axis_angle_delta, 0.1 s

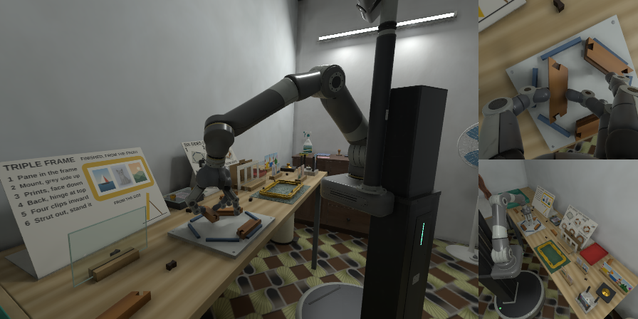R 191 654 69, 27 3 -96, 4 -100 -2, 26, tips 0 -26 158, 30 95 176, 0 23 160, -30 94 176. Base. Camera -488 917 361, 86 -48 -16, -49 -87 0

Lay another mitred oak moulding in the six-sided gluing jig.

position: -1.0 2.2 -1.4; rotation: -0.91 0.07 -0.42 6.0; gripper: 1.0; thumb: 0.0 0.6 -0.3; index: 0.0 0.0 0.0; middle: 0.0 -1.1 -0.5; ring: 0.0 0.0 0.0
